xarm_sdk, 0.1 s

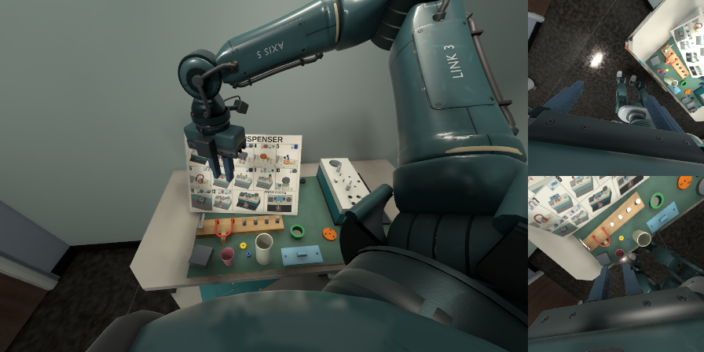R 409 -149 345, -1 0 -100, -82 -57 0, 24. L 392 278 620, 0 0 -100, 0 -100 0, 110. Base. Head -35 42. Camera 98 -48 620, 61 -43 -67, -57 -82 0
right.set_servo_cartesian([409.3, -148.6, 344.5, 179.8, 0.2, -55.4])
right.set_gripper_position(182)
left.set_servo_cartesian([392.4, 278.2, 619.9, 180.0, -0.1, 0.0])
left.set_gripper_position(850)
base.move(0.0, 0.0, 0.0)
head.move(-35.0, 42.0)

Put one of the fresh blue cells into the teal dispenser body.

right.set_servo_cartesian([418.1, -164.0, 293.7, 179.9, 0.0, -63.7])
left.set_servo_cartesian([392.2, 277.8, 619.8, 180.0, 0.0, 0.0])
base.move(-0.2, -0.1, 0.0)
head.move(-34.9, 42.0)
